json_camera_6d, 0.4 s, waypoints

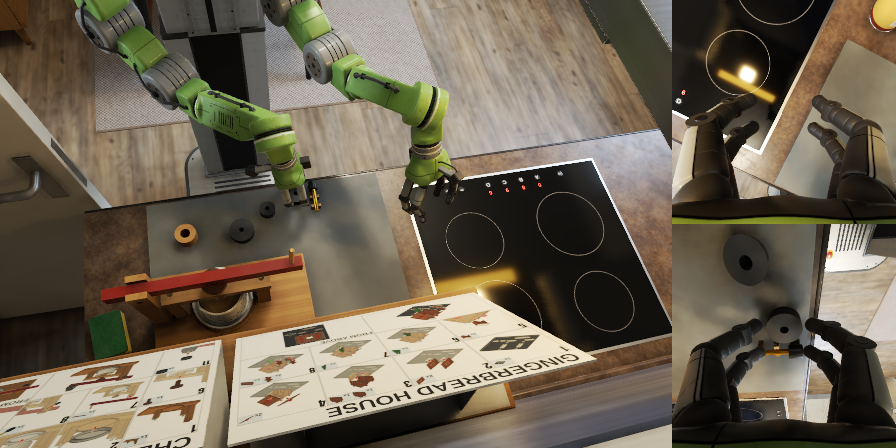R -97 -84 1125, 10 36 93, -16 -92 37, 47, tips 19 -31 146, 18 32 146, -18 32 147, -18 -31 146. L 210 -44 1032, 18 68 71, -79 53 -31, 61, tips 18 39 147, 18 -38 147, -18 -39 147, -18 38 147. Base. Camera 1057, 9 -39 -91
{"right": {"position": [-0.097, -0.084, 1.125], "rotation": [-0.982, 0.188, 0.030, -0.164, -0.915, 0.368], "gripper": 0.047, "thumb": [0.019, -0.031, 0.146], "index": [0.018, 0.032, 0.146], "middle": [-0.018, 0.032, 0.147], "ring": [-0.018, -0.031, 0.146]}, "left": {"position": [0.210, -0.044, 1.032], "rotation": [0.580, 0.505, -0.639, -0.794, 0.525, -0.306], "gripper": 0.061, "thumb": [0.018, 0.039, 0.147], "index": [0.018, -0.038, 0.147], "middle": [-0.018, -0.039, 0.147], "ring": [-0.018, 0.038, 0.147]}, "base": [0.000, 0.000, 0.000]}

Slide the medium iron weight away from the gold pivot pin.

{"right": {"position": [-0.099, -0.076, 1.146], "rotation": [-0.982, 0.185, 0.033, -0.160, -0.915, 0.371], "gripper": 0.047, "thumb": [0.019, -0.031, 0.146], "index": [0.018, 0.032, 0.146], "middle": [-0.018, 0.032, 0.147], "ring": [-0.018, -0.031, 0.146]}, "left": {"position": [0.209, -0.044, 1.032], "rotation": [0.580, 0.505, -0.639, -0.794, 0.525, -0.306], "gripper": 0.061, "thumb": [0.018, 0.038, 0.147], "index": [0.018, -0.038, 0.147], "middle": [-0.018, -0.038, 0.147], "ring": [-0.018, 0.038, 0.147]}, "base": [0.000, 0.000, 0.000]}
